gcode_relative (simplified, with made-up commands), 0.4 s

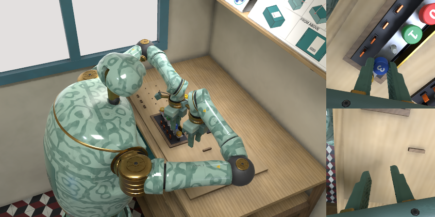R 420 -70 127, 0 0 -100, 93 36 0, 32. L 416 86 78, 1 -1 -100, 89 45 0, 22. Base. Camera -89 -834 1080, 33 68 -65, 91 -41 2

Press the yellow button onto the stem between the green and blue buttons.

T2 G91 G1 X0.6 Y0.0 Z5.1 A0.0 B0.0 C0.0 S37.3
